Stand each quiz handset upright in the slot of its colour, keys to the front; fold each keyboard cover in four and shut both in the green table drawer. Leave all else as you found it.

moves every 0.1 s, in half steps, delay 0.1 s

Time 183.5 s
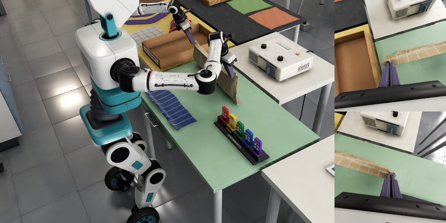C540 R556770631530593520557499418003e518713544 L511770720534593512532500405002e417716733

R441562470495500509500 L439564469495500509500
R439564469495500506500 L441564470498500508500
R439564469495500506500 L441564470498500508500e472514506
R441564470495500509500 L441562470496500507500
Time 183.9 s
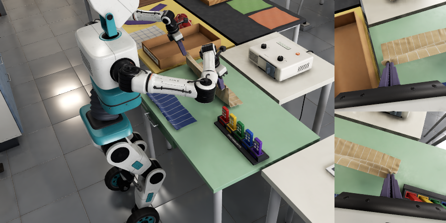C540 R542784624525595517557500418003e516719538 L498784713529595510532500405002e409721735

R441564470495500509500 L441562470496500507500
R439564469495500506500 L440564467498500508500
R439562469495500506500 L439562469497500510500
R438560468495500509500 L438560468495500509500
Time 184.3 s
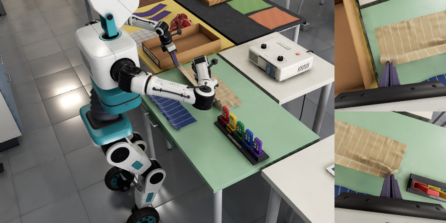C540 R529798618520597514557500418003e514725534 L485798706523597508532500405002e403725736

R438554468495500509525 L438556468495500509526
R448540474494500508500 L448542474497500510500
R463526481495498506500 L463526481498500508500
R479514492 L480512490
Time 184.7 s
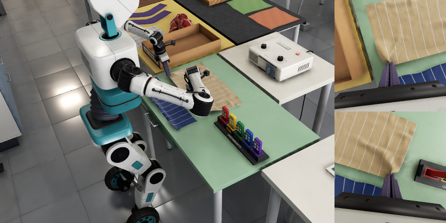C540 R516809611515598510557500418011e512729531 L472809700517598506532500405002e399729736

R493504496499500502500 L492504498
hold
hold
R502500501 L501500498
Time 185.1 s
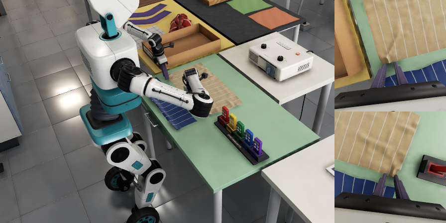C540 R514811610513599509557500418028e511730530 L470811699515599505532500405028e398730736

hold
L500500500
hold
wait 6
R502462501 L502466501
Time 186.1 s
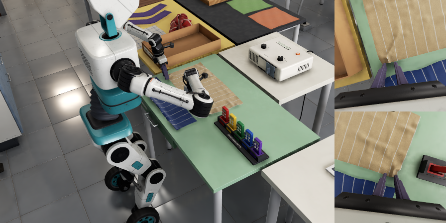C540 R514811610513599509557500418028e511730530 L470811699515599505532500405028e398730736

R508428502500504500500 L503436504499502502500
R520434501503526504500 L510438512501518503500e505466507
R530462502503550508503 L517460520504536506503
R541482503503566511500 L526478529505550507500
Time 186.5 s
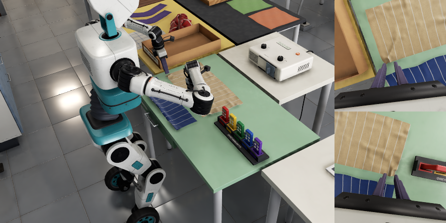C540 R517799610512599509546502411028e512726530 L471800701514599504523501403028e398725737

R546492506503574513504 L532490534504560509500
R548498502503578513500 L534494540506566510500
R549498505502578510500 L534496540504568509500
R550496503501576507500 L534496540503568508500
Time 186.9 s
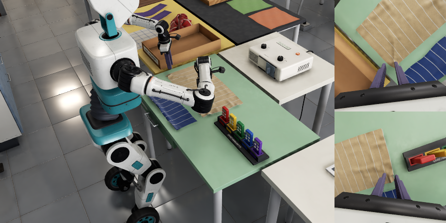C540 R527798611507600505490506401032e513726533 L478798708509600503477505403031e403723737

R551496506501576507503 L534496540504566506503
R552496504501578507500 L534496540504566506500
R549496505499578506500 L535496538503568508500e537490490
R550496503497576505500 L535496541501568507500e539486489
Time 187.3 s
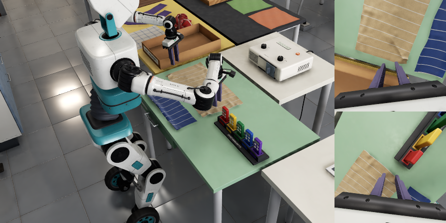C540 R538797612503600502436503423035e514727538 L485797717504600501433503426034e409722735

R547496504497570505500 L531498536499564506500
R528498503499544502500 L519498523501540503500
R509500500500516500500 L507498508500514500503
hold
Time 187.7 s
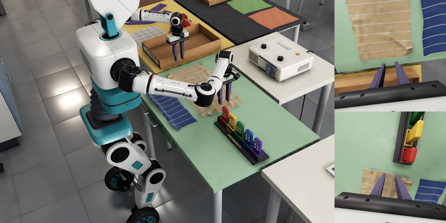C540 R546796613500600500411500455035e515727544 L491796723500600500411500455034e417720733

R500500500
hold
hold
R497528523501502498500 L522526484
R493556544 L543554468500502500500
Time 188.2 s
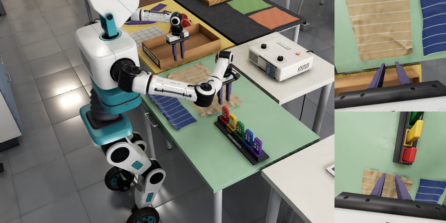C540 R546796613500600500411500455035e515727544 L491796723500600500411500455037e417720733

R495572540500502500500 L544570471502504501500
R496568525 L530568481
R498552513 L514552489501502498500
R500532504 L505536496
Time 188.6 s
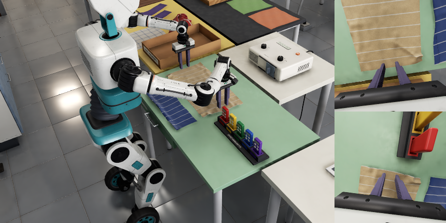C540 R545810620500600500410500457035e514733552 L499809717499600500410499457037e426726726

R500514500 L500518500
R498506499500500500490 L500506500500500500490
R500506500500500500490 L499506502
R499506502500500500490 L498506504500500500490
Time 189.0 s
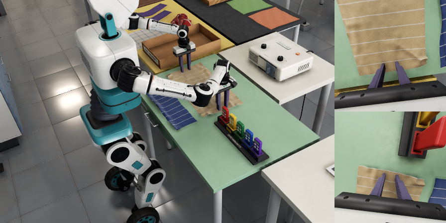C540 R545813621500600500410501457035e514735553 L499813717500600500410500457037e427728725

R496506503
R496506503 L495506504500500500490
R496506503 L495506504500500500490
R497506505 L495508506499498502490
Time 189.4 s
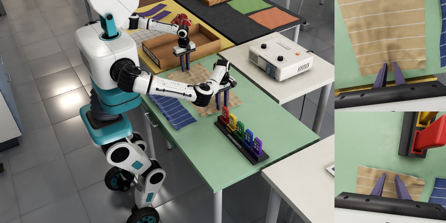C540 R544813621501600500410501457035e514735553 L499813717500600500409501458022e427728725

L495508506499498502491
R498506504500500500490 L495508504499500502494
R496506503500500500490 L495506504
R496506503500500500490 L494508504
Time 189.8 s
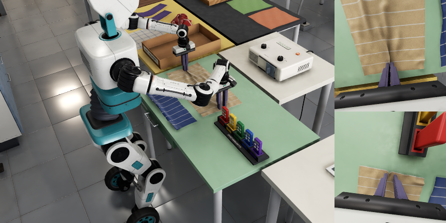C540 R544813622500600500410501457022e514735554 L499813718500600500410500457003e426728726

R498506504500500500492 L493508505
R498506504499500502494 L495506506
hold
R497506501
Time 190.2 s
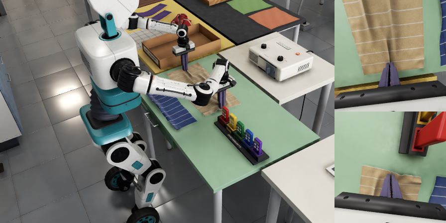C540 R544813623500600500410500457004e514735555 L499813719500600500410500457003e426728726

hold
L496508503500500500495
hold
hold
hold
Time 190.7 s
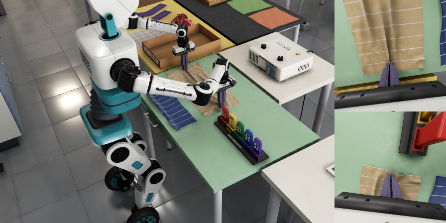C540 R544813623500600500410500457004e514735555 L499813719501600500410501457002e426728726

hold
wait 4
R498468499 L497470501
R498430499 L497432501e493462514
R500408500501500498495 L500408500
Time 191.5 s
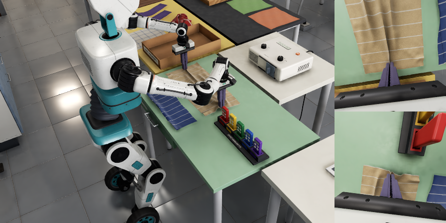C540 R544809623500600500410500457003e514734554 L498809719501600500410500457002e425728727

R500410500500500500500 L497408501
R504412500 L502412501
R508412502 L506412501
R514412503500498500500 L511412501499498502500
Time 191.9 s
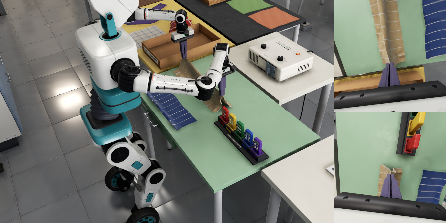C540 R544789623500600500410500457002e516726553 L498789719500600500410500457002e424718729

R521422504 L515420501
R524458506499498502500 L516458504502498501500
R521498504 L513500502502498501500
R504530497500498500500 L497534496e500508500
